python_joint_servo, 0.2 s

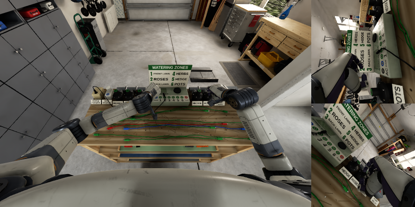R joints 6 42 -2 124 28 -73 12, 524 -327 1048, 24 -14 -96, 96 18 22, 10, tips 17 29 107, 18 65 108, 6 44 74, -10 40 66, -21 39 59. L joints 43 26 -67 110 -5 -66 12, 587 28 1028, 67 30 -68, -57 80 -21, 10, tips 17 -29 107, 17 -65 108, 6 -43 75, -10 -40 66, -22 -39 59. Torso joints 820. Base. Head 0 53. Camera 124 0 1523, 60 0 -80, 0 -100 0
right.servo_j([0.113, 0.732, -0.043, 2.170, 0.484, -1.281, 0.208])
right.gripper.move(0.010)
right.move_thumb(0.017, 0.029, 0.107)
right.move_index(0.018, 0.065, 0.108)
right.move_middle(0.006, 0.044, 0.074)
right.move_ring(-0.010, 0.040, 0.066)
right.move_little(-0.021, 0.039, 0.059)
left.servo_j([0.755, 0.448, -1.170, 1.925, -0.091, -1.150, 0.214])
left.gripper.move(0.010)
left.move_thumb(0.017, -0.029, 0.107)
left.move_index(0.017, -0.065, 0.108)
left.move_middle(0.006, -0.043, 0.075)
left.move_ring(-0.010, -0.040, 0.066)
left.move_little(-0.022, -0.039, 0.059)
torso.move(0.820)
base.move(0.000, 0.000, 0.000)
head.move(-0.001, 0.926)

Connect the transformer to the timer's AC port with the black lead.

right.servo_j([0.081, 0.735, 0.052, 2.162, 0.518, -1.354, 0.296])
right.gripper.move(0.011)
right.move_index(0.018, 0.066, 0.109)
right.move_middle(0.006, 0.044, 0.075)
left.servo_j([0.799, 0.429, -1.237, 1.848, -0.096, -1.024, 0.117])
left.move_little(-0.021, -0.039, 0.059)
